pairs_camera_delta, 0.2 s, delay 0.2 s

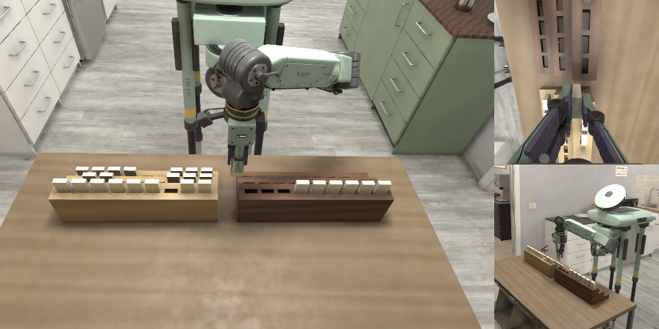R -21 -5 753, -7 67 74, 4 74 -67, 11. Base. Camera 742, 7 -67 -74

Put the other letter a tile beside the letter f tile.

position x=+96 y=+15 z=+3 rotation rx=+0.0 ry=+0.3 rz=-0.3 grip=-11 | base forward=+0 left=+0 turn_left=+0.0
